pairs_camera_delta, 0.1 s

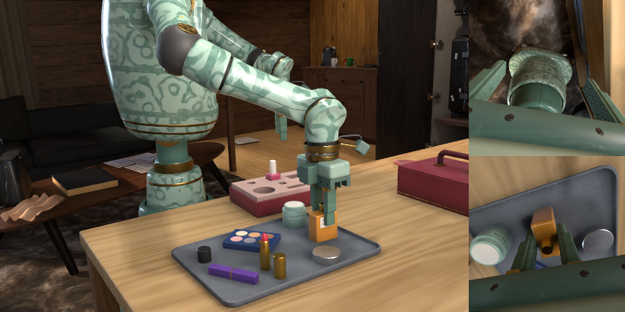R 178 121 907, 7 97 23, 44 18 -88, 27. L 149 -73 1445, 5 97 24, 2 24 -97, 110. Base. Camera 394, -5 -97 -24

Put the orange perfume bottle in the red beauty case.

R: position x=+0 y=-2 z=+0 rotation rx=+0.1 ry=+0.0 rz=+0.0 grip=-10 | base forward=+0 left=+0 turn_left=+0.0
